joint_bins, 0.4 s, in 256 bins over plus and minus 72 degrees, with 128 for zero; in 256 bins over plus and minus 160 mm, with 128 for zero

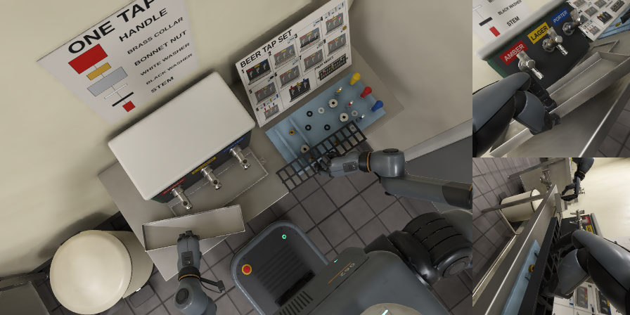R joints -40 64 -27 104 -2 22 -21, 304 -335 874, 63 -4 -77, 19 98 10, 34, tips 16 11 124, 26 79 125, 6 45 63, -14 43 56. L joints -22 41 -38 100 -39 -3 63, 382 160 855, 26 -20 -95, -83 46 -32, 0, tips 16 -30 123, 23 -44 123, 6 -45 122, -13 -46 120. Torso joints 843. Base. Camera 316 44 2107, 15 -13 -98, -65 -76 0

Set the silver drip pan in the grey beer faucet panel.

128 128 128 128 128 128 128 50 128 128 128 128 128 128 128 128 128 128 128 128 123 99 126 126 106 103 135 0 127 128 128 128 128 128 128 128 128 128 127 129 127 128 128 128
